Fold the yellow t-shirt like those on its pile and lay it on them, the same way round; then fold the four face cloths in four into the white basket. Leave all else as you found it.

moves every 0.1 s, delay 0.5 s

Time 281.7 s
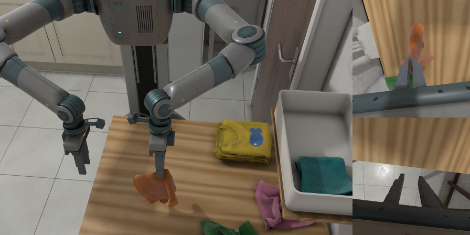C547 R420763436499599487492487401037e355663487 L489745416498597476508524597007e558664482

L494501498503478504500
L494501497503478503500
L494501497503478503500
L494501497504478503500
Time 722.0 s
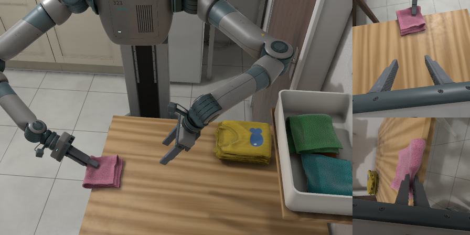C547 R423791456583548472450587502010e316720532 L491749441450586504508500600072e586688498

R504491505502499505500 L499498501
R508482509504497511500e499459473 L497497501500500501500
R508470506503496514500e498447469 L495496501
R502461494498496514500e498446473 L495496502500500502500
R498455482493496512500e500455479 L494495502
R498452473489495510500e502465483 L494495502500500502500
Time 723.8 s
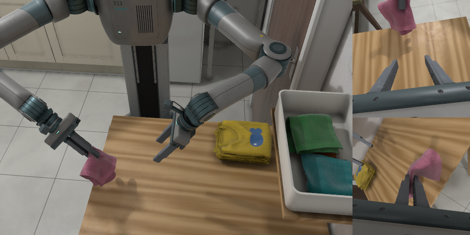C547 R433755442571566474429562467010e321689511 L485746441446584504508500600072e585689497

R517495503494483516500 L493495502
R515498504494482516500 L494495502500500502500
R513499504495483516500 L493495502
R511500504495483515500 L493495502500500502500
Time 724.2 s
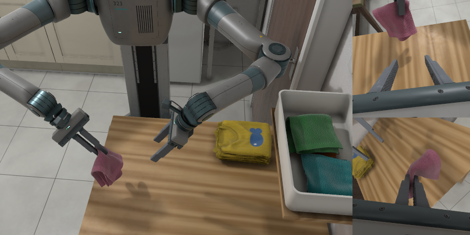C547 R441749440565573480429548448010e329681503 L483745441445583504508500600072e584689496

R509500505496483515500 L493495502
R508501505496483516500 L493495501500500502500
R506501504497483516500e535484482 L493495501
R506502505497482517500e536484483 L493495501500500502500
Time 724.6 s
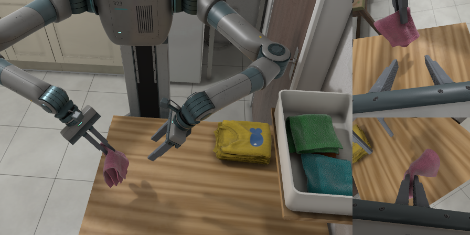C547 R446748441555582486434532432010e339676496 L481743442443582504508500600072e583689495

R505502504497482516500e537484484 L493495502
R504502505498483516500 L493496502500500502500
R502501504498483515500 L493495502
R501500505499483515500 L493495502500500502500
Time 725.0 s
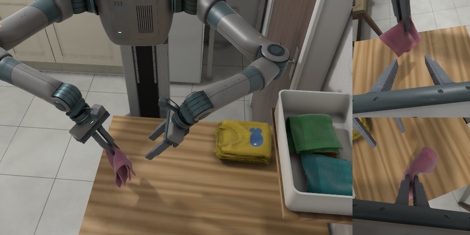C547 R450748442542590491444518419010e348671490 L479742442442581504508500600072e583689495

R501500505499482515500 L493495502
R501500505500482515500 L493495502500500502500
R501499505500482515500 L493495501
R500498505501483515500 L493496501500500502500
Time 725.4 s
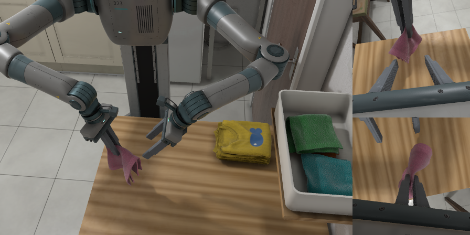C547 R451749443527596495458507409010e359666485 L477741442440580504508500600072e582690494

R500498504501487512500 L493496501
R499498503501492507500
hold
hold
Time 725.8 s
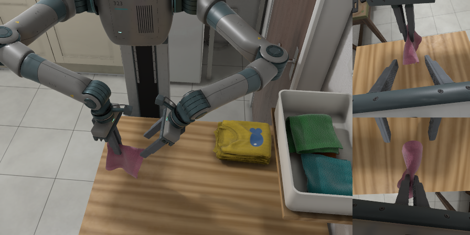C547 R452750444511599498476501403009e370662482 L475740442438579505508500600072e581690494

hold
R500499501500499500500
hold
hold
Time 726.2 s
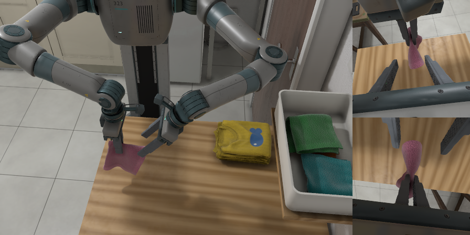C547 R452750445497600500491500400009e379660480 L473739442437578505508501600072e580690494

hold
R499499502
hold
L498499501
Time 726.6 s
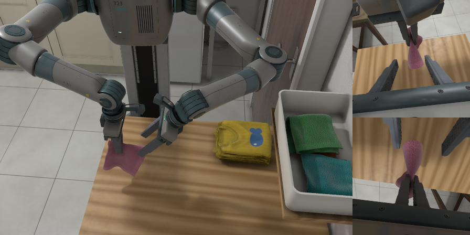C547 R452749445497600500491500400009e379660480 L473738442437578505508501600072e580690494

hold
hold
hold
hold
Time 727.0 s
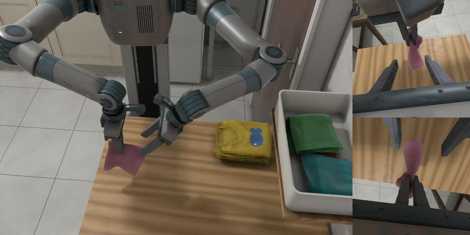C547 R452749445496600501492500400009e379660480 L473739442437578505508501600072e580690494

hold
L493504505e494500496
L487509508e493503496
L481514510e491505495
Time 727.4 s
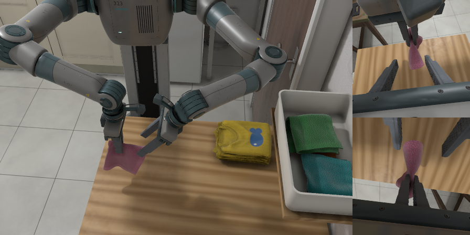C547 R452749446497600501492500400009e379660480 L472739442437578505508501600072e580690493

L480516509
L479519507
L479521506
L481520504
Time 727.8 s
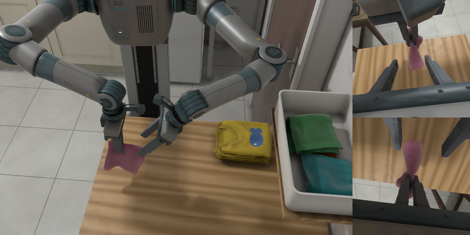C547 R452749446497600501492500400009e379660480 L472739442437578505508500600072e580690493

L484517503
L490511502
L495506501
hold
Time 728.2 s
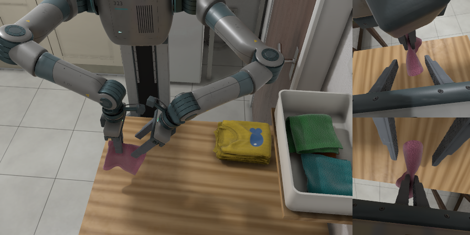C547 R452750446497600501492500400009e379660480 L466744444437578505508500600072e577692492

L499499501500500500482
hold
hold
hold
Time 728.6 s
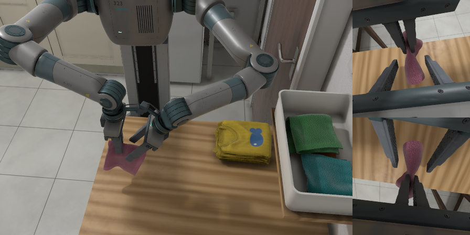C547 R452749446497600501492500400009e379660480 L461750445437578505508500600072e574695490

L499499501500500500482
hold
L499499501500500500490
L500499501500500500490
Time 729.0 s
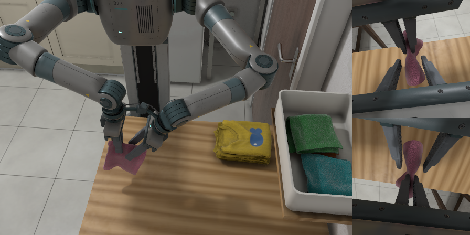C547 R452749446497600501492500400009e379660480 L460751445437578505508500600054e573696490

L500499501500500500497
hold
hold
hold
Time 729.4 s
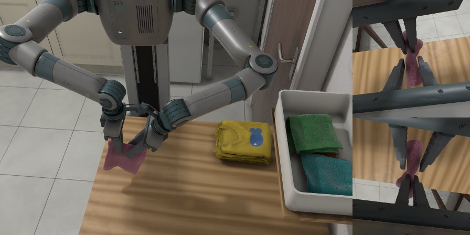C547 R452749446497600501492500400009e379660480 L460751445437578505508500600036e573696490

L499499501500500500490
hold
L499499501500500500497
hold
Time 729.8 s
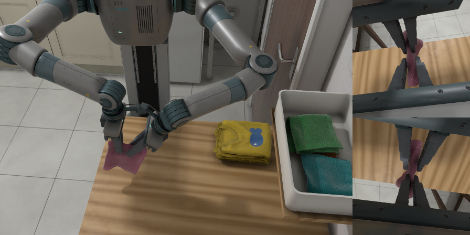C547 R452749446497600501492500400009e379660480 L460751445437577505508500600023e573696490

L499499501500500500494
L499499501500500500494
L499499501500500500495
L499499501500500500495
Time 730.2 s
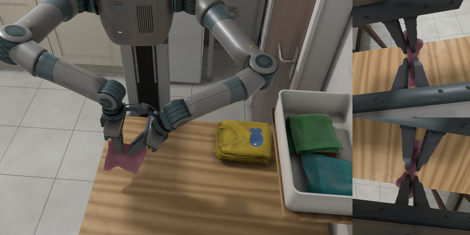C547 R452749446497600501492500400009e379660480 L460751445437577505508500600014e573696490

L499499501499500500495
hold
hold
hold
hold
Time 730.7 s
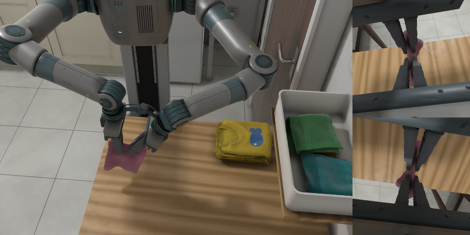C547 R452749446496600501492500400010e379660480 L460751445437577505508500600009e573696490

hold
R500499501500500500510
R500499501500500500509
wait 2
R499499501500500499519
hold
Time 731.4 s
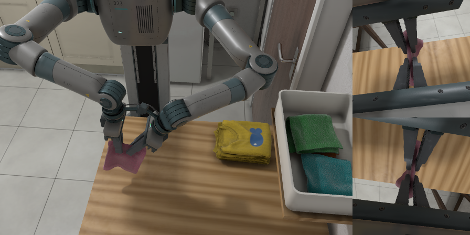C547 R452749446496600501492500400010e379660480 L460751445437577505508500600009e573696490

hold
hold
hold
hold
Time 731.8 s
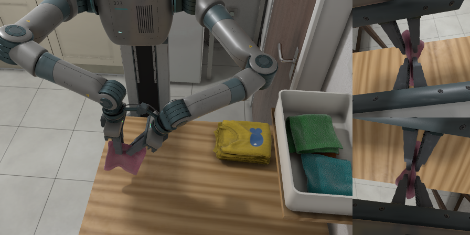C547 R452749446496600501492501400019e380660480 L460751445437577505508500600009e573696490

hold
hold
hold
hold
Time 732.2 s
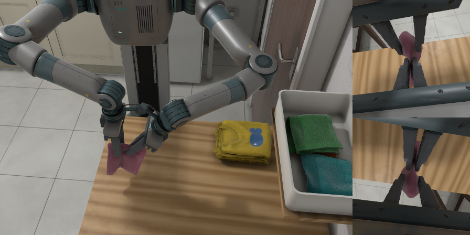C547 R452749445497600501492501400038e379660480 L460751445437577505508500600009e573696490

hold
hold
hold
hold
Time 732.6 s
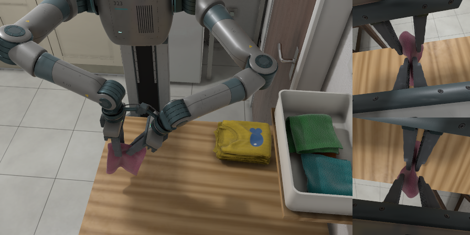C547 R452749445497600501492501400038e379660480 L460751445437577505508500600009e573696490

hold
hold
hold
hold
